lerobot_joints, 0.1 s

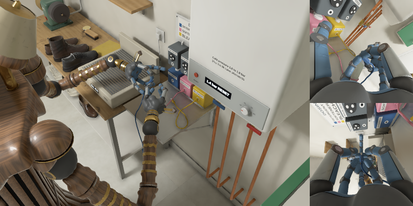R joints 48 36 -91 117 28 -18 -118, 673 154 1056, 56 83 6, -63 47 -61, 36, tips 0 -28 179, 28 0 179, 0 28 179, -28 0 179. L joints 83 45 -82 114 -74 50 -51, 688 219 1062, 51 -85 -14, 7 -12 99, 1, tips 0 10 161, 115 0 177, 1 -10 161, -115 0 177. Torso joints 307. Base. Camera 144 -917 2115, 31 64 -70, 88 -47 -4
{"right_j1.pos": 47.9, "right_j2.pos": 35.8, "right_j3.pos": -90.6, "right_j4.pos": 117.1, "right_j5.pos": 27.9, "right_j6.pos": -18.1, "right_j7.pos": -117.5, "right_grip.pos": 19, "right_thumb_x.pos": 0.0, "right_thumb_y.pos": -28.0, "right_thumb_z.pos": 178.7, "right_index_x.pos": 27.8, "right_index_y.pos": 0.4, "right_index_z.pos": 178.7, "right_middle_x.pos": 0.0, "right_middle_y.pos": 27.8, "right_middle_z.pos": 178.8, "right_ring_x.pos": -27.8, "right_ring_y.pos": -0.5, "right_ring_z.pos": 178.8, "left_j1.pos": 83.1, "left_j2.pos": 45.0, "left_j3.pos": -81.5, "left_j4.pos": 114.0, "left_j5.pos": -74.4, "left_j6.pos": 49.7, "left_j7.pos": -51.4, "left_grip.pos": 0, "left_thumb_x.pos": 0.0, "left_thumb_y.pos": 10.2, "left_thumb_z.pos": 161.2, "left_index_x.pos": 114.8, "left_index_y.pos": 0.4, "left_index_z.pos": 177.4, "left_middle_x.pos": 1.0, "left_middle_y.pos": -9.9, "left_middle_z.pos": 161.0, "left_ring_x.pos": -114.5, "left_ring_y.pos": -0.2, "left_ring_z.pos": 177.2, "t1.pos": 307.1, "forward.pos": 0.0, "left.pos": 0.0, "turn_left.pos": 0.0}

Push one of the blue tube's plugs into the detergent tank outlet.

{"right_j1.pos": 48.0, "right_j2.pos": 35.8, "right_j3.pos": -90.6, "right_j4.pos": 117.1, "right_j5.pos": 27.9, "right_j6.pos": -18.1, "right_j7.pos": -117.5, "right_grip.pos": 19, "right_thumb_x.pos": 0.0, "right_thumb_y.pos": -28.0, "right_thumb_z.pos": 178.5, "right_index_x.pos": 27.8, "right_index_y.pos": 0.4, "right_index_z.pos": 178.8, "right_middle_x.pos": 0.0, "right_middle_y.pos": 27.5, "right_middle_z.pos": 178.2, "right_ring_x.pos": -27.7, "right_ring_y.pos": -0.4, "right_ring_z.pos": 178.8, "left_j1.pos": 83.1, "left_j2.pos": 45.0, "left_j3.pos": -81.5, "left_j4.pos": 114.0, "left_j5.pos": -74.4, "left_j6.pos": 49.7, "left_j7.pos": -51.4, "left_grip.pos": 0, "left_thumb_x.pos": 0.0, "left_thumb_y.pos": 2.5, "left_thumb_z.pos": 154.9, "left_index_x.pos": 114.9, "left_index_y.pos": 0.3, "left_index_z.pos": 177.3, "left_middle_x.pos": -0.1, "left_middle_y.pos": 5.9, "left_middle_z.pos": 146.1, "left_ring_x.pos": -114.4, "left_ring_y.pos": -0.2, "left_ring_z.pos": 177.3, "t1.pos": 307.2, "forward.pos": -0.1, "left.pos": 0.0, "turn_left.pos": 0.0}
